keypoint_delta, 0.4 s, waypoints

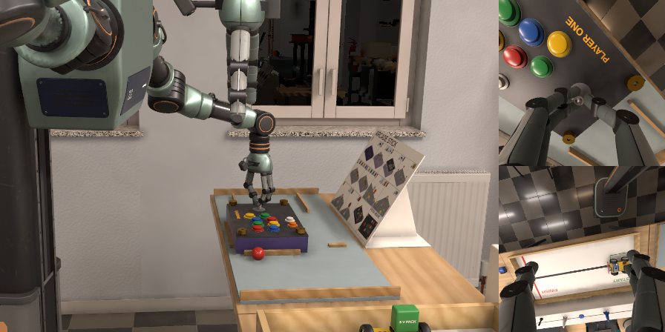R -9 115 834, 0 100 0, 2 0 100, 126, tips 0 -75 146, 12 74 147, -12 74 147. L 39 560 1907, 0 100 -1, -73 1 69, 3, tips 0 10 145, 12 -10 146, -12 -10 146. Base. Camera 649, 1 23 97, 100 -2 0

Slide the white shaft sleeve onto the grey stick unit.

R500500500500500500500500500 L500500499467501533534500470t500527501i500474501m500476501 B500500500
